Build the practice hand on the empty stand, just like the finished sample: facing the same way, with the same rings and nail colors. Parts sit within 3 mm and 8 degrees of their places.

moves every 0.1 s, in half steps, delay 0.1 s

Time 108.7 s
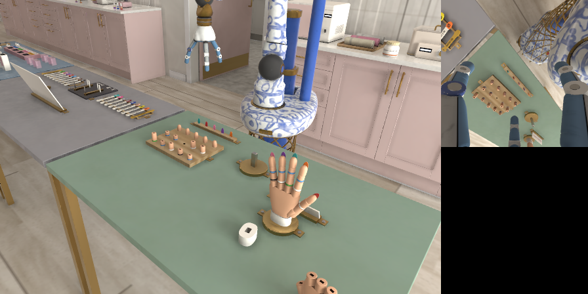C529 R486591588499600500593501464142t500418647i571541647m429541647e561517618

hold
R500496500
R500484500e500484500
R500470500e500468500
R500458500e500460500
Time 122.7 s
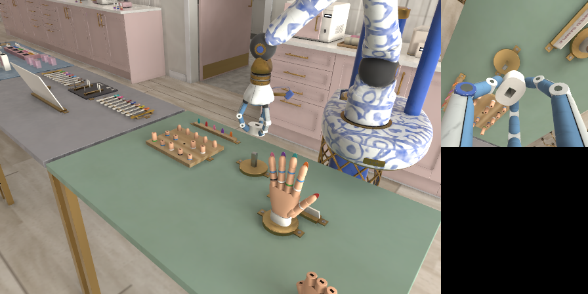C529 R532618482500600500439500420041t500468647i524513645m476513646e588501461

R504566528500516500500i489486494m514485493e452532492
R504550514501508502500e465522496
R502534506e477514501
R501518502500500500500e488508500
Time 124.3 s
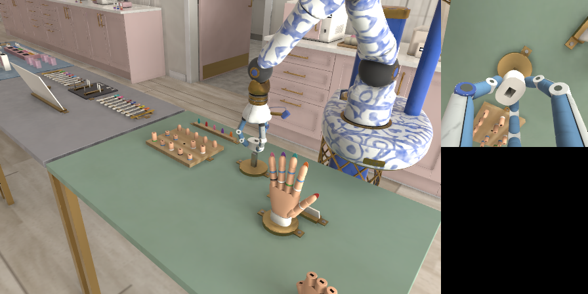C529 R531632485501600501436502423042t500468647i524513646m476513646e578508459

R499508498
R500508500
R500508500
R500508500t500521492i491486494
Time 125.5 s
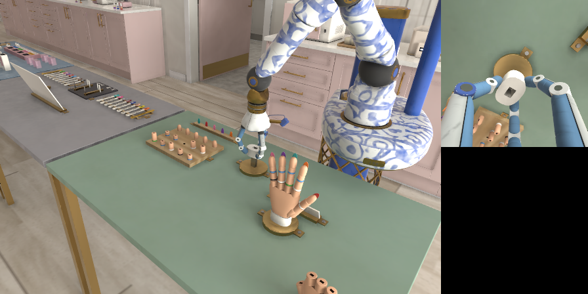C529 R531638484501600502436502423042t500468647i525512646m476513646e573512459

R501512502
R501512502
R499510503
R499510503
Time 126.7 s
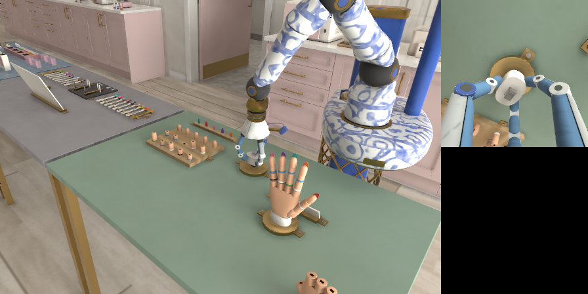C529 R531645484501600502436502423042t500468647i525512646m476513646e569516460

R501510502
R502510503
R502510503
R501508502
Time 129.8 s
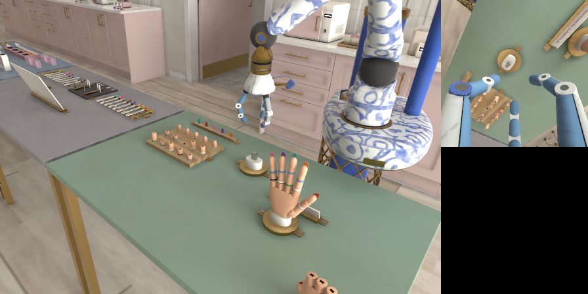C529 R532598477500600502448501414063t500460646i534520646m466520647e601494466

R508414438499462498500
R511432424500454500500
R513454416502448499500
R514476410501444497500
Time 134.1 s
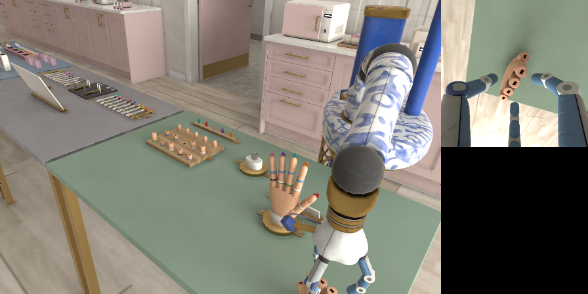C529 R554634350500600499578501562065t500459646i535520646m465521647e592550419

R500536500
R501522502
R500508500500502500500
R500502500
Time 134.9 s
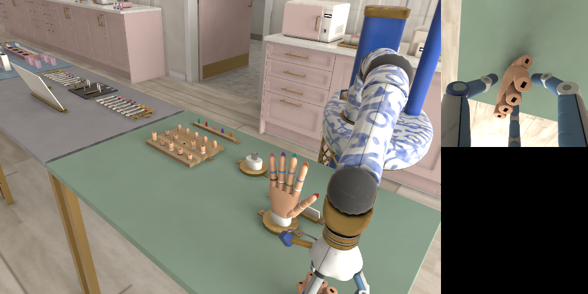C529 R554639350500600499579501561057t500464646i532518646m468518647e591554418

Rt500511500i490494500m510494500
Rt500511500i490494500m510494500
Rt500511500i490494500m510494500
Rt500501500i498499500m501499500
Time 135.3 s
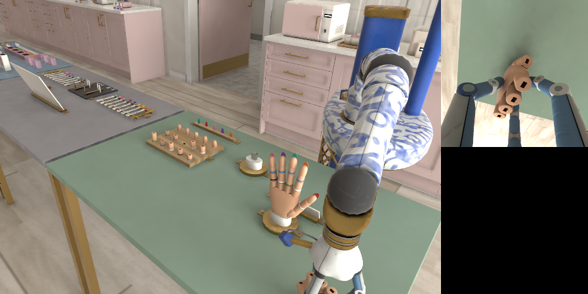C529 R554639350500600499579501561037t500473648i523514647m477514648e591553418

Rt500509495i489492494m512492493
Rt500519490i478485486m523485485
Rt500527486i471481480m530481479
Rt500527486i478482484m522482484
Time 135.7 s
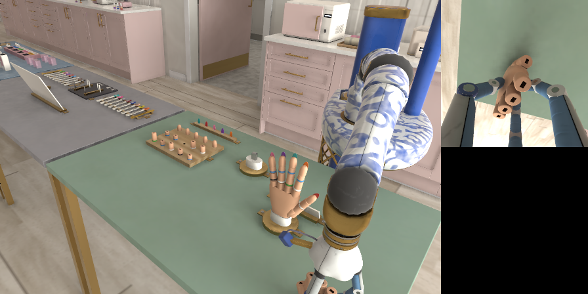C529 R554639350500600499579501561024t500473646i511513642m490513641e591553418

Rt500530485i487481489m512481490
Rt500528486i492481491m506480493
Ri493480492m505479493
hold
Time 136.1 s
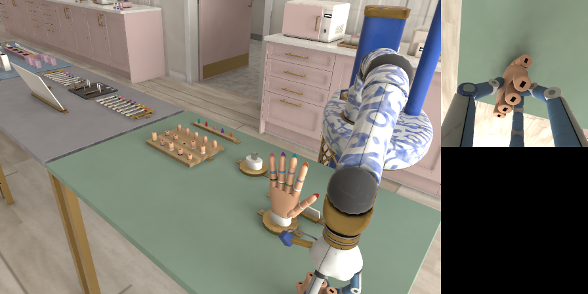C529 R554639350500600499579501561021t500473646i507512641m494512641e591553418

R500500500t500529485i494479491m503478492
R500492500
R500482500i496479492m501478493
R502470503500508500500
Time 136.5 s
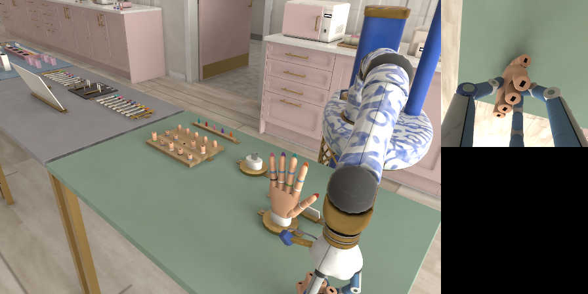C529 R554637350500600499579501561020t500472646i507511642m494511641e591552419

R505462508500520500500i498478493m500477494e517468501
R509458514501534502500i499478492m499477494e523458502
R511458517501544502500e519454504
R511458521500550500500t500531484i500478493m498477494e521450508
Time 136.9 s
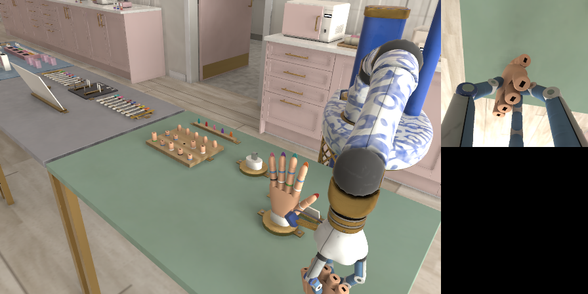C529 R556628353499600499593501537020t500471646i508510642m493510642e596543420

R512458523502554499500
R514460522502554499500
R514462522500556500500
R514462522500556500500
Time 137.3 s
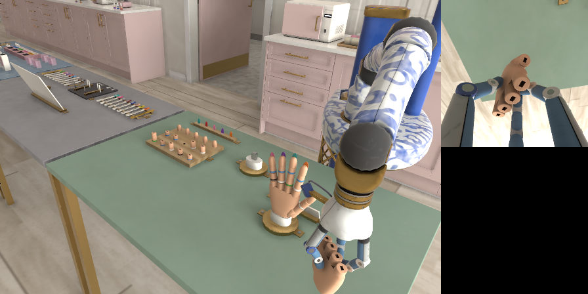C529 R559620358500600499600500495020t500471646i508510642m493510642e601533422

R514462522502556499500
R514462522502554499500t500532483i501478493m497478494
R514462522502556499500
R514462522500556500500
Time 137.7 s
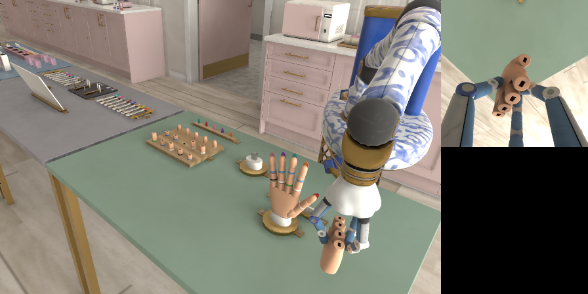C529 R562613363501600499591499459020t500471646i508510642m493510642e606525425

R514464522500556500500e531472511
R514464522502554499500e531476511
R514462522502554499500e527476513
R514462522500556500500
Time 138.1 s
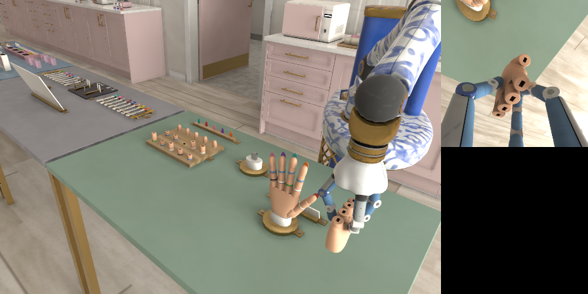C529 R565605368501600498562498422020t500471646i508510642m493510642e612519429

R514464522500556500500
R514462522500556500500m496478495
R514462522500556500500
R514464522500554500500
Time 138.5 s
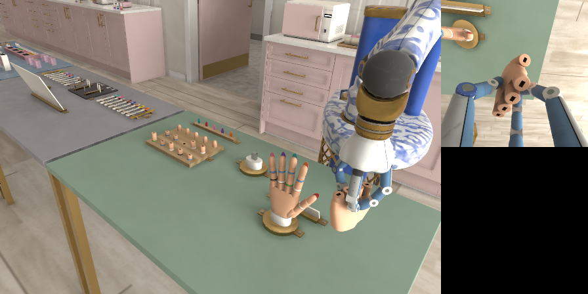C529 R568598373500600498529498404020t500471646i508510642m493510642e618513433

R514464522500554500500
R514462522500556500500
R514464522500556500500t500533482i502478494e531484516
R514464522500556500500
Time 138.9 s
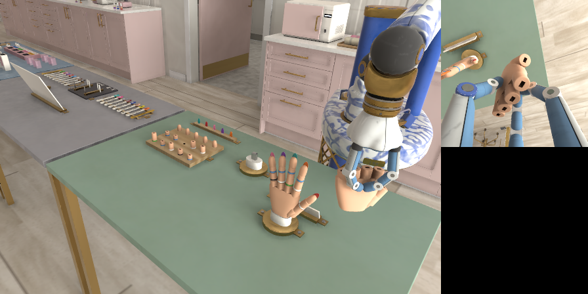C529 R572589378499600497482497402020t500471646i508510642m493510642e624508437

R516466521500556500500
R514468522500554500500
R513470520500550500500
R511478517500544500500
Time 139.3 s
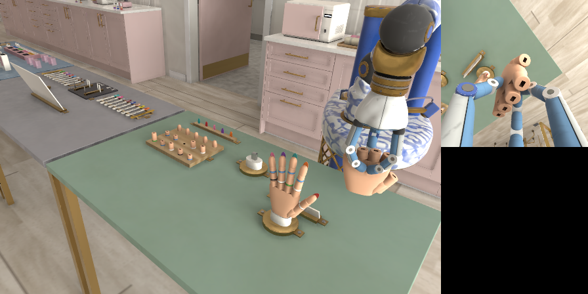C529 R575583383498600497445496417020t500471646i508510642m493510642e629504442

R509486514500536500500
R505496508500524500500
R503502505500512500500
hold
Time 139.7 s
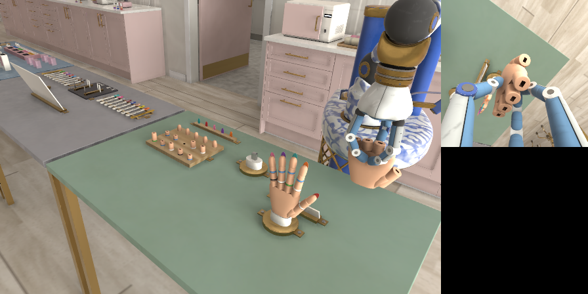C529 R576582384498600497432496426020t500471646i508510642m493510642e632503443

hold
hold
B499499500
B496496500
B492492500
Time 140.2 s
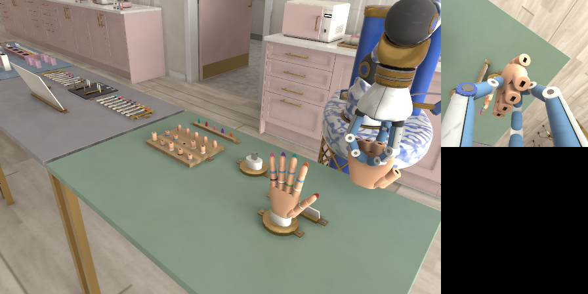C529 R575583385498600497433497426020t500471646i508510642m493510642e631503444

R499498503 B487487500
B483483500
B479480500
B476476500
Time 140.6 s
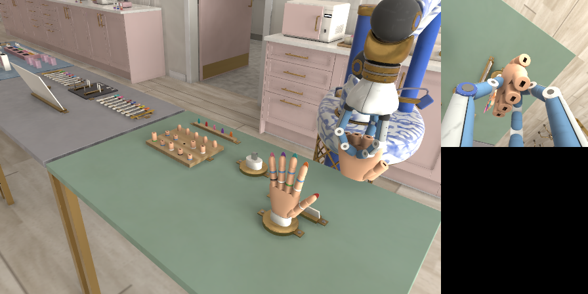C529 R571583396498600497433497426020t500471646i508510642m493510642e627503453

B472473500
B469470500
B467467500
B465465500
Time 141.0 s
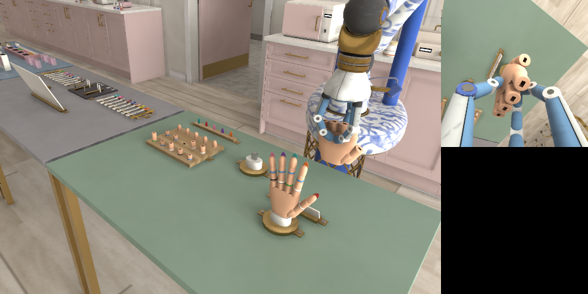C529 R563582414498600497433496426020t500471646i508510642m493510642e620503470

B463463500
B461462500
B460462500
B460461500
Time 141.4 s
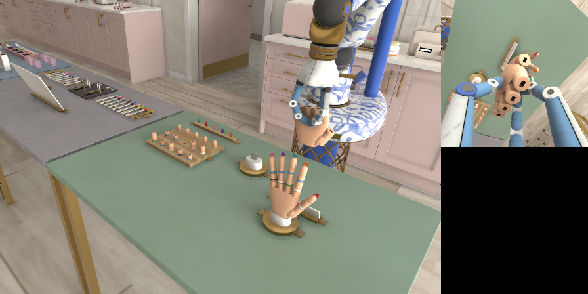C529 R555582433498600497433496426020t500471646i508510642m493510642e611503492

B461461500
B462462500
B462463500
B464465500
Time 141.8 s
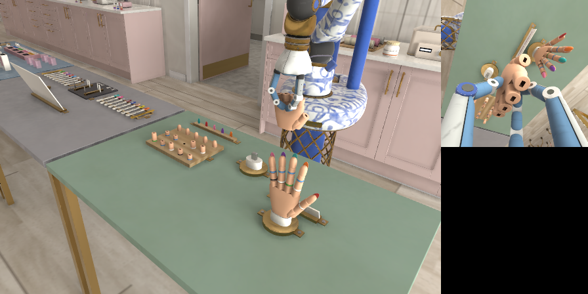C529 R545582455498600497433496426020t500471646i508510642m493510642e601503514

B466467500
B469469500
B472472501
B475475500
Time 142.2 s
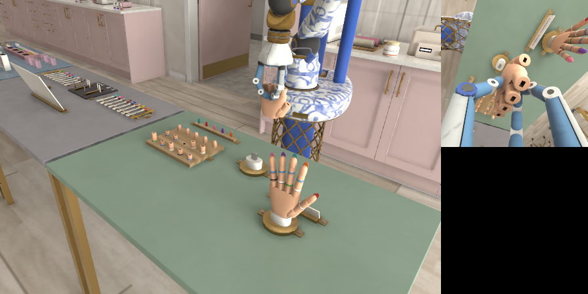C529 R537582475498600497433496426020t500471646i508510642m493510642e593503532

B479479500
B483483500
B486487500
B490491500
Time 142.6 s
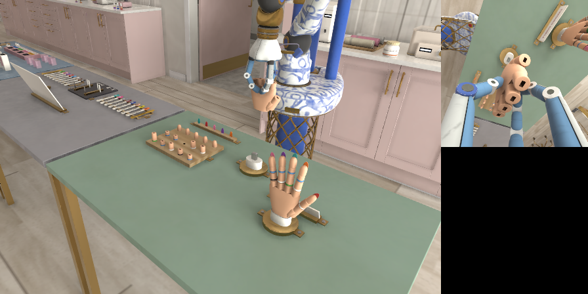C529 R533582483498600497433496426020t500471646i508510642m493510642e589503542

B495495500
hold
hold
hold
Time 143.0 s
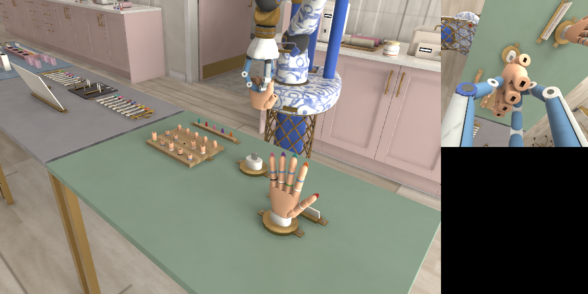C529 R532582485498600497433496426020t500471646i508510642m493510642e588503544

hold
hold
hold
R500508500
R500518500
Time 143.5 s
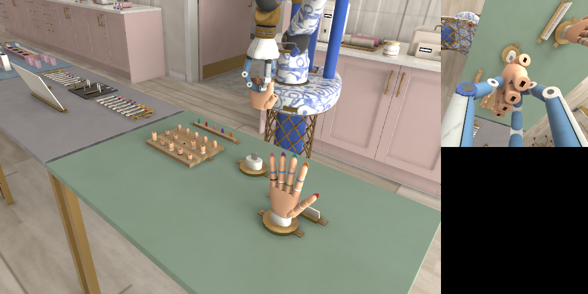C529 R532584485498600497433496426020t500471646i508510642m493510642e588504544

R500534500
R498552501
R498572501
R498586501
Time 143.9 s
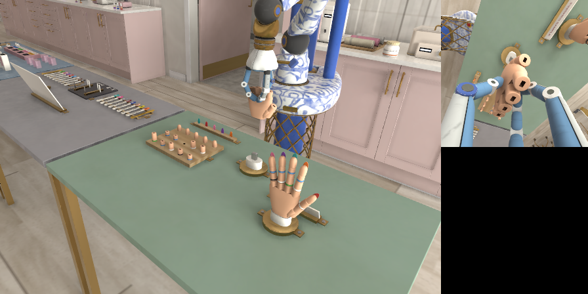C529 R532595485498600497433497426020t500471646i508510642m493510642e588506540

R498590501e498530468
R498588501e497534466
R501576502e496530472
R499560503e493522478
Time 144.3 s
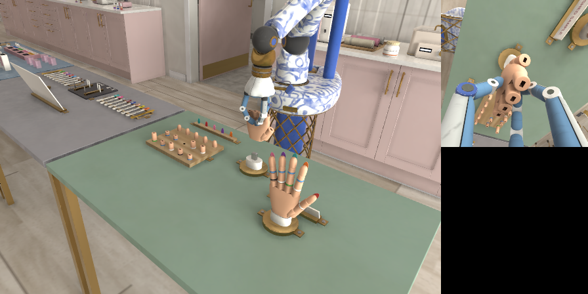C529 R532616484498600497433497426020t500471646i508510642m493510642e587513533

R498540501e495516484
R500522500
R500510500
hold
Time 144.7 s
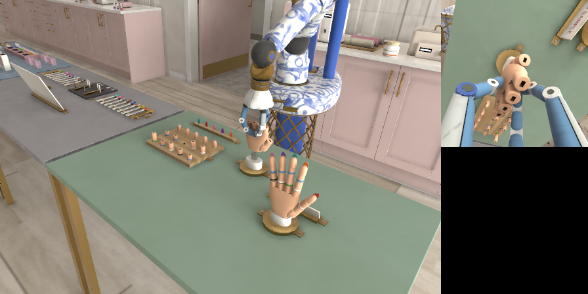C529 R532620484498600497433497426020t500471646i508510642m493510642e586516531

hold
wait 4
R498500501
R498502501498502501500
R498506501497502502500
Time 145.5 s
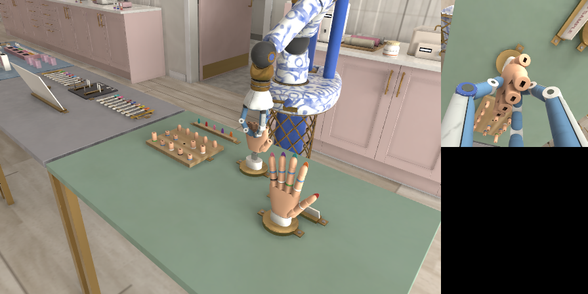C529 R532621484498600497433496426020t500471646i508510642m493510642e586516531

R499508503497500502500
R499508503
R498508501
R500508500
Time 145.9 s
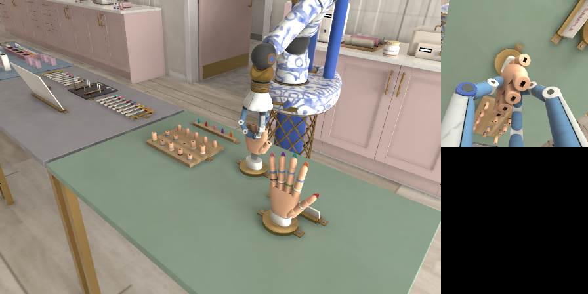C529 R532623485497600495433494426020t500471646i508510642m493510642e586516530

R500506500
R500506500
R500508500501500502500
R500510500502500503500
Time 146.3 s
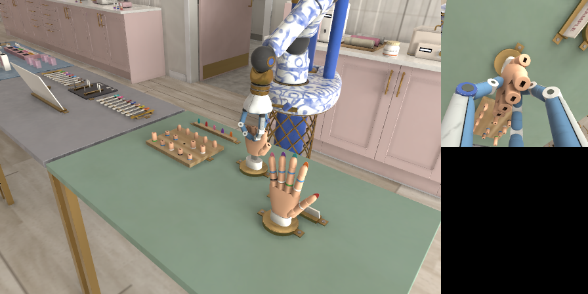C529 R532625485497600495433494426020t500471646i508510642m493510642e586517530

R500510500
R500510500
R501508502
R501508502
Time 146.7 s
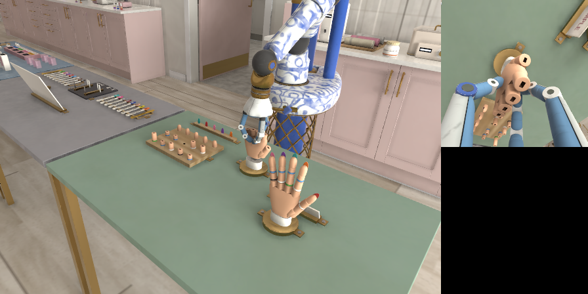C529 R532627484495600496433494426020t500471646i508510642m492510642e586519529

R500510500
R500510500
R500510500
R498506501
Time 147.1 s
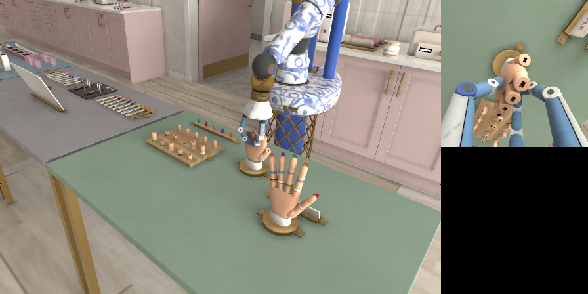C529 R532630484495600496433494426020t500471646i508510642m493510642e586520528

R498502501
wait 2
Rt500526488i499485495m499485496
Rt500509497i499496499m500496499
Rt500499500i501500500m499500500
